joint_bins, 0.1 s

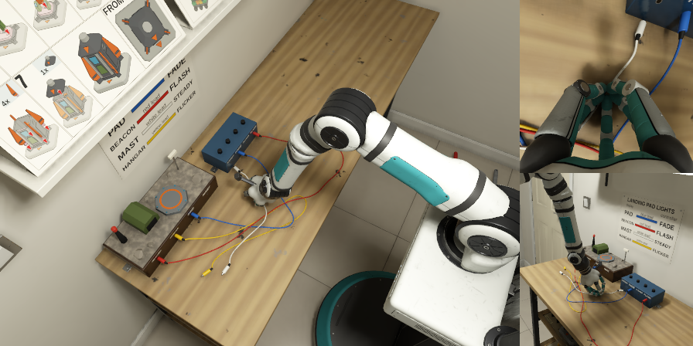R joints -2 64 100 50 -17 83, 660 -38 15, 45 -21 -87, -64 -75 -16, 7, tips 0 -13 147, 13 -4 146, 8 10 146, -5 8 145, -10 -5 144. Torso joints 872. Base. Camera 265 502 1190, 31 -44 -84, -85 -52 -4

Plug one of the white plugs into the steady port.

128 128 128 128 128 128 0 128 130 127 126 129 127 126 126 127 130 126 127 130 128 127 128 128 128 128
